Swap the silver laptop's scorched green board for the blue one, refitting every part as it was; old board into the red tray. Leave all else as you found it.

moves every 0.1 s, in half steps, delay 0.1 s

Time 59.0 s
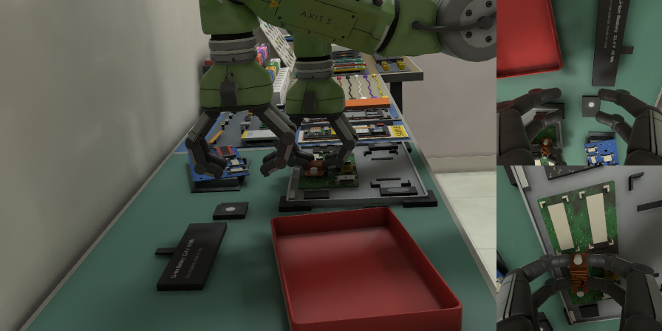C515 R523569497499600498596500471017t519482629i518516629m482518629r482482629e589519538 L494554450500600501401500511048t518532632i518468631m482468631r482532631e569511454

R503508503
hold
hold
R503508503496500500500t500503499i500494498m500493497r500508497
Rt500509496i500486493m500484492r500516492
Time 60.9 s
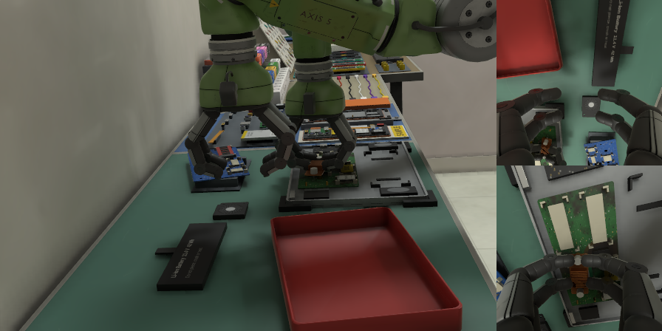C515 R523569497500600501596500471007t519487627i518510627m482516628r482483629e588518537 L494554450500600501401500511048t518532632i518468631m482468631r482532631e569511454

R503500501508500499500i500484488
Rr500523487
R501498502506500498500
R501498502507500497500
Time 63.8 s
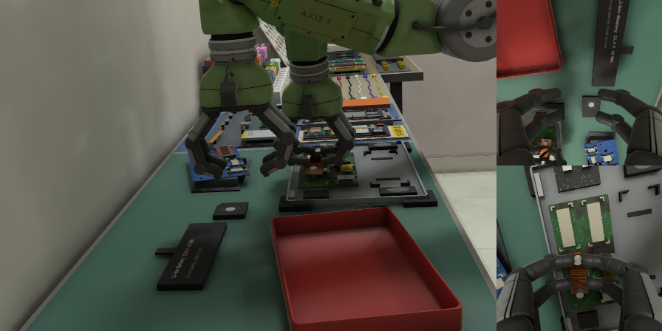C515 R522567497505598519597500475007t519487627i518510627m482516629r482483629e582512530 L494554450500600501401500511048t518532632i518468631m482468631r482532631e569511454

R498498494498480501500
R498500496492484501500
R500504500486490502500
R502506504480494504500
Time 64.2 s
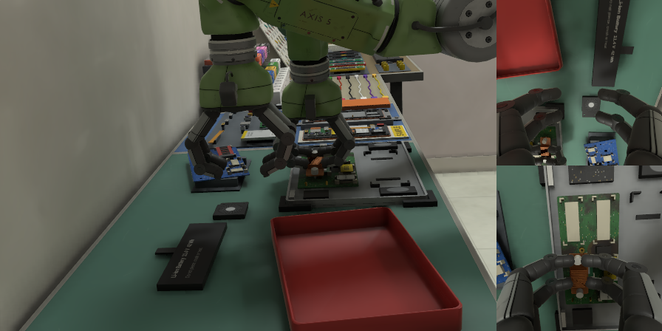C515 R521567496502599516599500487007t519487627i518510627m482516629r482483629e583513530 L494554450500600501401500511048t518532632i518468631m482468631r482532631e569511454

R502506504479498502500
R502506504481500502500
R501504502486500502500
R503504503490500502500
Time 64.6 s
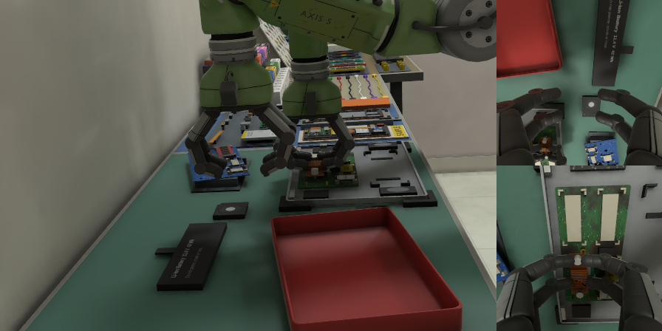C515 R521569496500600502599500489007t519487627i518510627m482516629r482483629e586516535 L494554450500600501401500511048t518532632i518468631m482468631r482532631e569511454

R503502501494500501500
hold
hold
hold
Rt499509495m501479488r501522487
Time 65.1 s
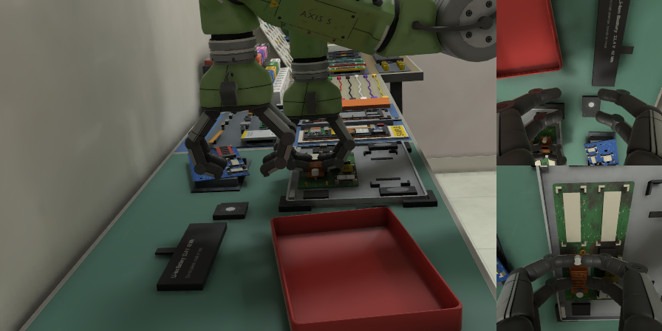C515 R521569496500600498599500489007t519487627i518510627m482516629r482483629e587518537 L494554450500600501401500511048t518532632i518468631m482468631r482532631e569511454

Rt500504498i500491494m500489495r500512495
Rt501500500i500499500m500499500r500501500
R503498501t501499500i500501500m500501500r500499500
Rt500498500i500502500m500502500r500498500
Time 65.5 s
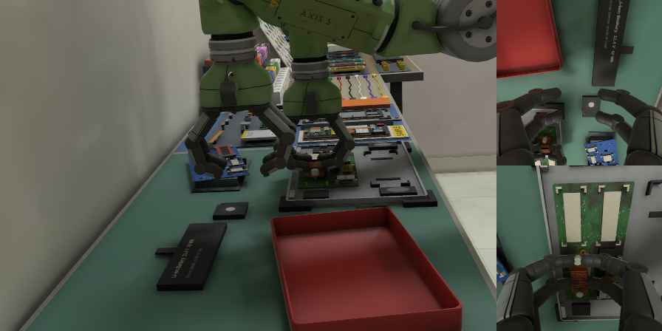C515 R521569496500600498599500489007t519487628i518510627m482516629r482483629e587518537 L494554450500600501401500511048t518532632i518468631m482468631r482532631e569511454

Rt500498500i500503500m500502500r500498500
Rt500497500i500503500m500503500r500497500
hold
Rt500497501i500505501m500501500r500499500
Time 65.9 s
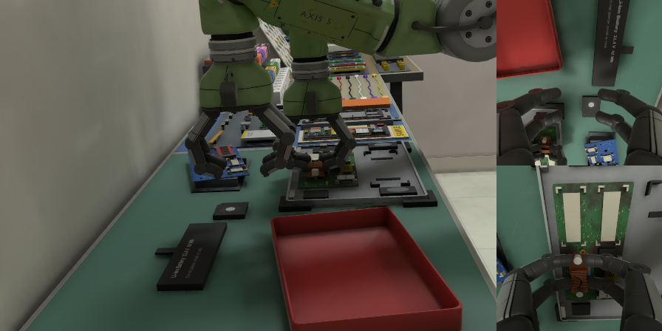C515 R522569496500600498599500489013t519484628i518513628m482519629r482480629e587518537 L494554450500600501401500511048t518532632i518468631m482468631r482532631e569511454

Rt499497502i500506502r500501501
Rt499497502m500500501r500501501
Ri500504502r500500501
hold
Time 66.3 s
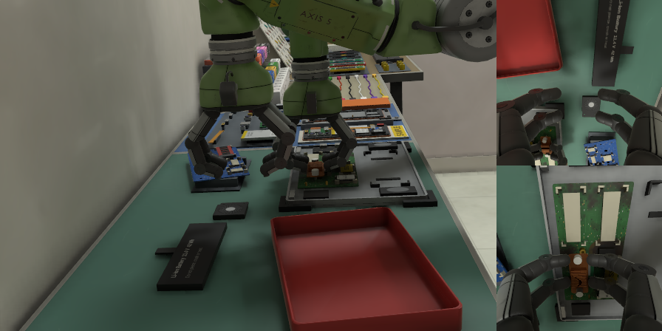C515 R522569496500600498599500489022t519481629i518518629m482520630r482479630e587518537 L494554450500600501401500511048t518532632i518468631m482468631r482532631e569511454

R501498502
hold
hold
hold
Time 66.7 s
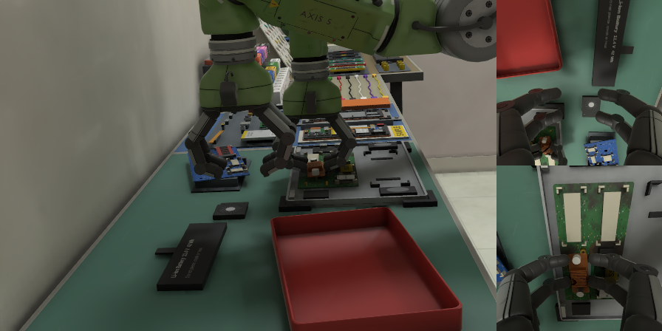C515 R521569496500600498599500489025t518480630i518520630m482520630r482479631e587518537 L494554450500600501401500511048t518532632i518468631m482468631r482532631e569511454

R503498501504500500500
R503496501513500499500
R502494499513500499500
hold
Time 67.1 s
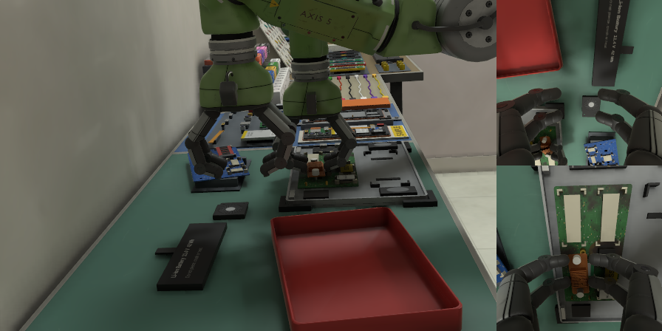C515 R522569496500600502599500489025t518480630i518520630m482520630r482479631e586517535 L494554450500600500401500511048t518532632i518468631m482468631r482532631e569511454

hold
Rt500499501
Rt500501501r500501500
Rt500505500i500495500m500495500r500505500
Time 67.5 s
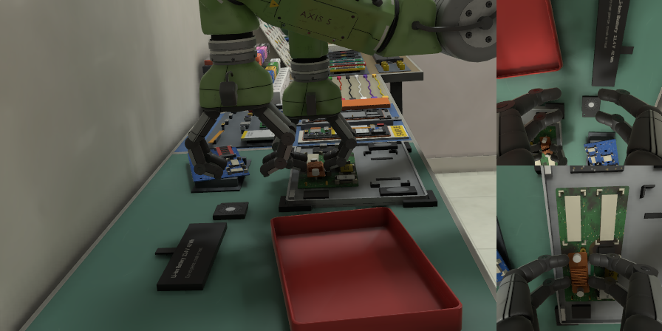C515 R521568496501600505599500489025t518479630i518520630m482520630r482479631e585516534 L494554450500600501401500511048t518532632i518468631m482468631r482532631e569511454

hold
Rt500504500i500495500m500495500r500505500
Rt500503500i500495500m500501500r500500499
Ri500495500r500500499
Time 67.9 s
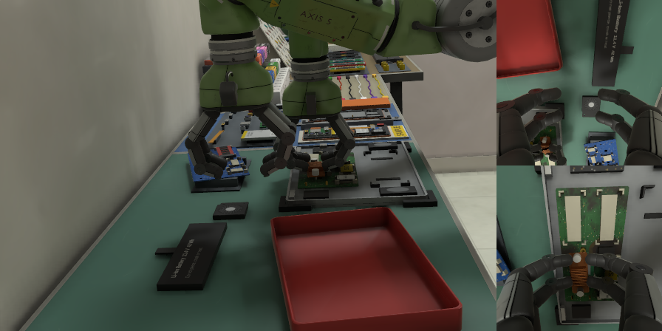C515 R521568496500600505599500489015t518485630i518516630m482518631r482482631e585516534 L494554450500600501401500511048t518532632i518468631m482468631r482532631e569511454

Rt500503500i500495500
Rt500503500i500495500
Rt500503500i500495500
Rt500502498i500494496m500493497r500507497
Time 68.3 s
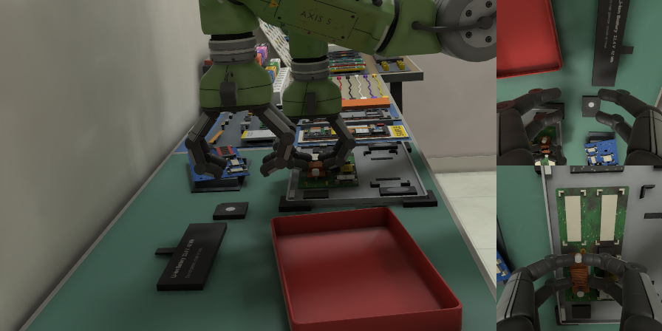C515 R521568496501600505599500489008t518487631i518511631m482519631r482482630e585516534 L494554450500600501401500511048t518532632i518468631m482468631r482532631e569511454

Rt500508494i500485490m500483491r500516492
Rt500514489i500478482m500475484r500524485
Rt500515489i500478483
Rt500514490
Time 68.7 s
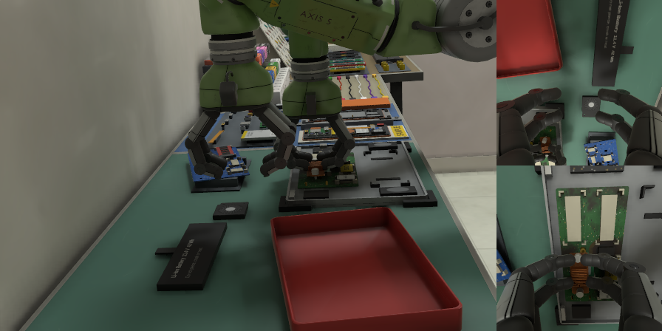C515 R521568496501600505599500489006t518488630i518510630m482517630r482484630e585516534 L494554450500600501401500511048t518532632i518468631m482468631r482532631e569511454

Rr500524485
hold
hold
hold
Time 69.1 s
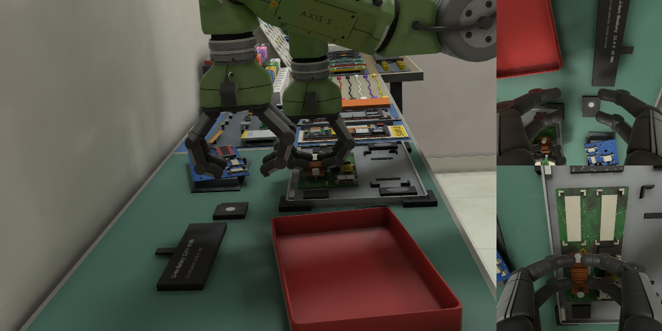C515 R521568496501600505599500489006t518488630i518510630m482517630r482484630e585516534 L494554450500600501401500511048t518532632i518468631m482468631r482532631e569511454

hold
hold
R503490501
R503480501
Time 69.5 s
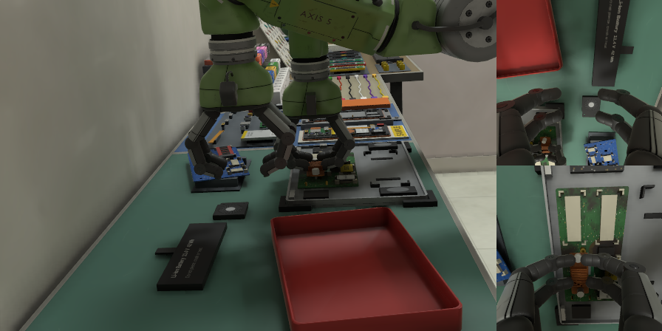C515 R521568496501600505599500489006t518488630i518510630m482516630r482484630e585516534 L494554450500600501401500511048t518532632i518468631m482468631r482532631e569511454

R501474502
R503474501
R503482501
R503492501
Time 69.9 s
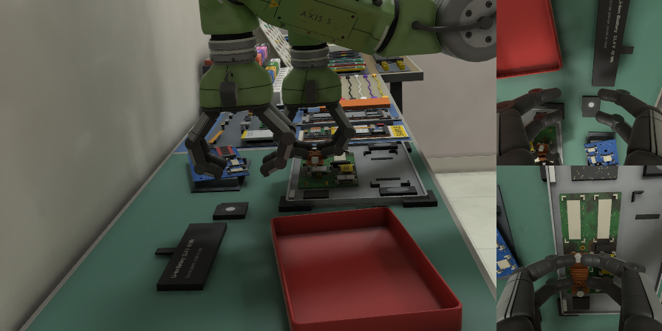C515 R522563496500600505599500489006t518488630i518510630m482516630r482484630e585514534 L494554450500600501401500511048t518532632i518468631m482468631r482532631e569511454

hold
hold
hold
hold
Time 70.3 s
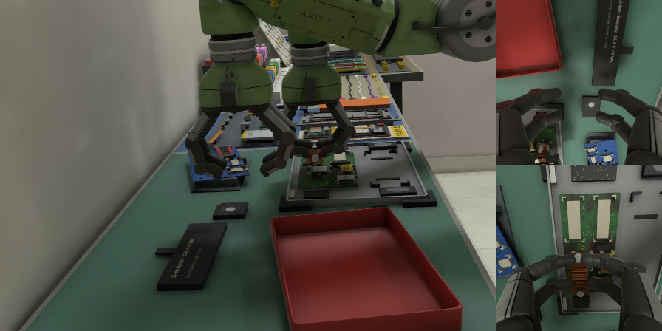C515 R522563496501600505599500489006t518488630i518510630m482516630r482484630e585514534 L494554450500600501401500511048t518532632i518468631m482468631r482532631e569511454

hold
hold
R501490502 Lt500496499i500504500m500504500r500496500
R502478504 L503498503i500505500r500495500
